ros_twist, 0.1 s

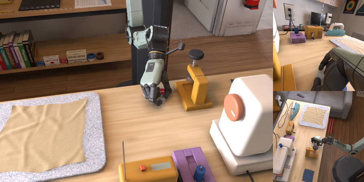R 477 435 865, 6 45 -89, 100 -2 6, 14, tips 23 33 128, 24 80 130, 8 52 89, -13 48 80. Camera 1097 741 1537, -61 -43 -67, -57 82 -1

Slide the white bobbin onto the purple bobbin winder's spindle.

twist: {linear: {x: -0.002, y: -0.013, z: -0.002}, angular: {x: 0.00, y: 0.00, z: 0.00}}
gripper: {position: 0.011}
thumb: {thumb_x: 0.001, thumb_y: 0.037, thumb_z: 0.000}
index: {index_x: 0.000, index_y: -0.031, index_z: 0.000}
middle: {middle_x: 0.000, middle_y: 0.000, middle_z: 0.000}
ring: {ring_x: 0.000, ring_y: 0.000, ring_z: 0.000}
